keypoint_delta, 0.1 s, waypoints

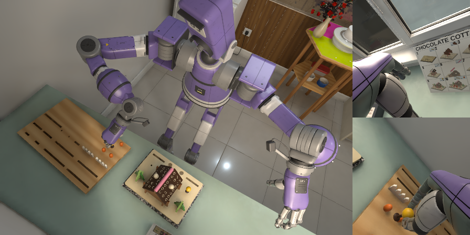R -150 952 487, -22 96 15, -56 0 -83, 8, tips 15 31 124, 16 62 125, 7 44 63, -10 42 56. L 385 661 177, 0 100 0, -3 0 100, 96, tips 15 12 123, 21 -106 124, 4 -106 125, -13 -107 122. Base. Camera 1057, 12 82 56, 99 -14 0

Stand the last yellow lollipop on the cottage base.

R598504468491501490503501500t501512497i502488496m500500500r500499500 L500500500500499500500499500 B501501500
